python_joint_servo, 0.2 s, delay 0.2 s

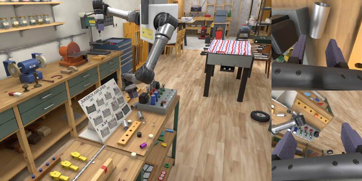R joints 106 45 -87 121 -73 97 -103, 415 -170 627, 0 0 -100, 0 -100 0, 94. L joints 32 14 -96 91 43 -98 116, 231 53 96, -20 37 -91, 44 -79 -42, 43. Torso joints 659. Base. Camera 735 1448 808, -32 -86 -41, -93 36 -2
right.servo_j([1.846, 0.789, -1.512, 2.113, -1.271, 1.685, -1.794])
right.gripper.move(0.094)
left.servo_j([0.564, 0.249, -1.668, 1.583, 0.744, -1.714, 2.018])
left.gripper.move(0.043)
torso.move(0.659)
base.move(0.000, 0.000, 0.000)

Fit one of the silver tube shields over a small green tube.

left.servo_j([0.591, 0.283, -1.647, 1.536, 0.756, -1.672, 1.940])
